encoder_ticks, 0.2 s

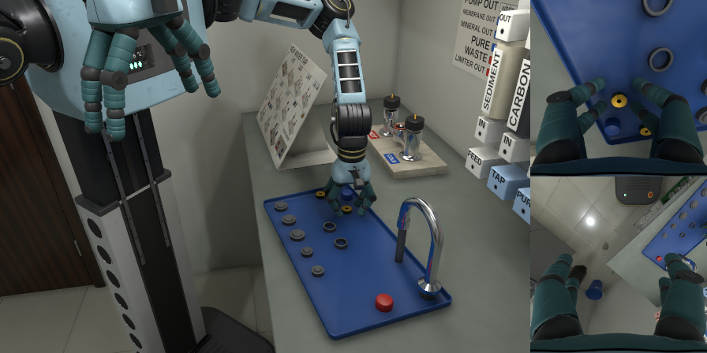R joints -22 134 47 119 -47 84 143, 366 -187 445, 0 0 -100, 0 100 0, 112, tips 19 -66 131, 19 66 131, -19 66 131, -19 -66 131. L joints 62 62 -103 108 -117 60 -87, 369 271 31, -1 0 -100, -78 -62 0, 32, tips 19 24 131, 19 -24 131, -19 -24 131, -19 24 131. Torso joints 827. Base. Camera 717 -435 586, -56 66 -51, 79 61 -7
1803,3573,2582,3403,1516,3002,3675,112,19,-66,131,19,66,131,-19,66,131,-19,-66,131,2749,2757,879,3279,713,2727,1062,32,19,24,131,19,-24,131,-19,-24,131,-19,24,131,827,0,0,2048

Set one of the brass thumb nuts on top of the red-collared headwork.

1803,3573,2582,3404,1516,3002,3675,112,19,-66,131,19,66,131,-19,66,131,-19,-66,131,2735,2745,875,3258,703,2710,1064,32,19,24,131,19,-24,131,-19,-24,131,-19,24,131,827,0,0,2048
